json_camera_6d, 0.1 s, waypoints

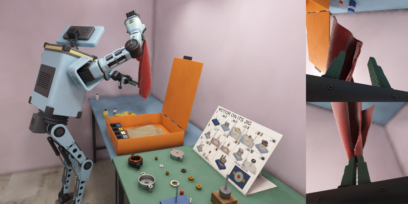R -80 -500 1699, 34 58 74, -83 -19 53, 5. L -147 -158 1878, 89 38 -24, 35 -25 90, 48. Base. Camera 642, 5 -96 -28
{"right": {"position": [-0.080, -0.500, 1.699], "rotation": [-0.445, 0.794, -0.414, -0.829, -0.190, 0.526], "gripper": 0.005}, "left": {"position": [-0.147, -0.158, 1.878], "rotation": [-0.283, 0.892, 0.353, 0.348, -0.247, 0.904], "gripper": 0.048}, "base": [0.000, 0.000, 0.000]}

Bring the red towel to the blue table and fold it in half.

{"right": {"position": [-0.080, -0.500, 1.700], "rotation": [-0.449, 0.786, -0.425, -0.830, -0.190, 0.525], "gripper": 0.000}, "left": {"position": [-0.122, -0.149, 1.870], "rotation": [-0.279, 0.892, 0.356, 0.349, -0.252, 0.903], "gripper": 0.048}, "base": [0.000, 0.000, 0.000]}
